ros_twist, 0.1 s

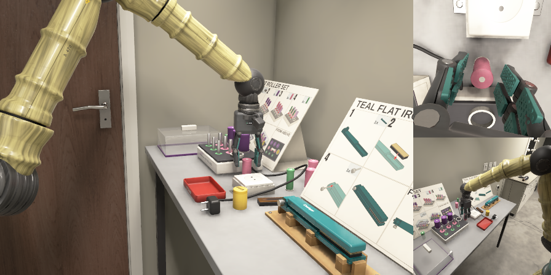R 514 -715 911, -1 0 -100, -22 97 0, 51. Camera -579 -791 1240, 96 18 -23, 18 -98 1

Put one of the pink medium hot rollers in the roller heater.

twist: {linear: {x: 0.003, y: 0.003, z: 0.000}, angular: {x: 0.00, y: 0.00, z: 0.04}}
gripper: {position: 0.011}
